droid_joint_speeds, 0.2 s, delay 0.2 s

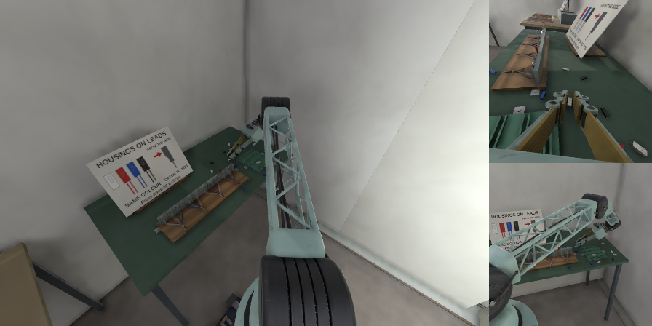R joints 52 81 43 40 96 -139, 748 -573 40, 20 79 -57, 97 -24 0, 17. Torso joints 181. Camera 35 145 820, 49 -58 -65, -76 -64 0

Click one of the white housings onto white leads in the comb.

[0.00, 0.03, -0.02, 0.00, 0.00, 0.00, 0.90, 0.000]
